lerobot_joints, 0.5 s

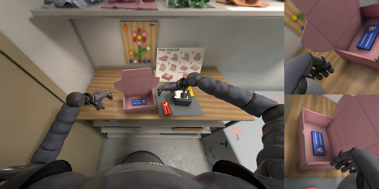R joints 60 54 -74 105 81 -50 -18, 508 -161 923, 1 0 -100, 46 89 0, 73, tips 15 3 124, 21 91 125, 4 91 125, -13 92 122, -28 91 108. L joints 2 34 -6 123 39 -75 1, 465 234 908, 6 -3 -100, -91 42 -7, 62, tips 15 -8 124, 21 -86 125, 4 -85 125, -13 -86 122, -27 -88 110. Torso joints 746. Base. Head 0 53. Camera 125 0 1449, 61 0 -80, 0 -100 0
{"right_j1.pos": 60.3, "right_j2.pos": 53.8, "right_j3.pos": -74.3, "right_j4.pos": 104.6, "right_j5.pos": 81.5, "right_j6.pos": -50.1, "right_j7.pos": -18.0, "right_grip.pos": 76, "right_thumb_x.pos": 15.2, "right_thumb_y.pos": 2.6, "right_thumb_z.pos": 124.4, "right_index_x.pos": 20.9, "right_index_y.pos": 90.5, "right_index_z.pos": 125.3, "right_middle_x.pos": 3.7, "right_middle_y.pos": 90.9, "right_middle_z.pos": 125.1, "right_ring_x.pos": -12.6, "right_ring_y.pos": 91.5, "right_ring_z.pos": 121.8, "right_little_x.pos": -27.6, "right_little_y.pos": 91.4, "right_little_z.pos": 108.4, "left_j1.pos": 2.4, "left_j2.pos": 34.3, "left_j3.pos": -6.3, "left_j4.pos": 123.4, "left_j5.pos": 38.6, "left_j6.pos": -75.0, "left_j7.pos": 0.7, "left_grip.pos": 65, "left_thumb_x.pos": 14.7, "left_thumb_y.pos": -8.0, "left_thumb_z.pos": 124.4, "left_index_x.pos": 21.1, "left_index_y.pos": -85.6, "left_index_z.pos": 125.4, "left_middle_x.pos": 3.9, "left_middle_y.pos": -85.3, "left_middle_z.pos": 125.1, "left_ring_x.pos": -12.5, "left_ring_y.pos": -85.6, "left_ring_z.pos": 121.6, "left_little_x.pos": -27.5, "left_little_y.pos": -87.7, "left_little_z.pos": 109.6, "t1.pos": 745.7, "forward.pos": 0.0, "left.pos": 0.0, "turn_left.pos": 0.0, "pan.pos": 0.0, "tilt.pos": 52.7}

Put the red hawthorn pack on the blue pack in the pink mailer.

{"right_j1.pos": 59.3, "right_j2.pos": 51.9, "right_j3.pos": -71.7, "right_j4.pos": 93.8, "right_j5.pos": 103.5, "right_j6.pos": -64.7, "right_j7.pos": -62.6, "right_grip.pos": 76, "right_thumb_x.pos": 15.2, "right_thumb_y.pos": 2.2, "right_thumb_z.pos": 124.4, "right_index_x.pos": 20.8, "right_index_y.pos": 90.7, "right_index_z.pos": 125.3, "right_middle_x.pos": 3.8, "right_middle_y.pos": 90.5, "right_middle_z.pos": 125.1, "right_ring_x.pos": -12.5, "right_ring_y.pos": 91.8, "right_ring_z.pos": 121.8, "right_little_x.pos": -27.8, "right_little_y.pos": 93.2, "right_little_z.pos": 108.3, "left_j1.pos": 2.4, "left_j2.pos": 34.3, "left_j3.pos": -6.3, "left_j4.pos": 123.4, "left_j5.pos": 38.6, "left_j6.pos": -75.0, "left_j7.pos": 0.7, "left_grip.pos": 65, "left_thumb_x.pos": 14.8, "left_thumb_y.pos": -8.1, "left_thumb_z.pos": 124.4, "left_index_x.pos": 21.2, "left_index_y.pos": -85.4, "left_index_z.pos": 125.4, "left_middle_x.pos": 3.8, "left_middle_y.pos": -85.1, "left_middle_z.pos": 125.1, "left_ring_x.pos": -12.5, "left_ring_y.pos": -85.8, "left_ring_z.pos": 121.6, "left_little_x.pos": -27.6, "left_little_y.pos": -87.6, "left_little_z.pos": 109.7, "t1.pos": 745.7, "forward.pos": -0.2, "left.pos": 0.0, "turn_left.pos": 0.0, "pan.pos": 0.0, "tilt.pos": 52.7}
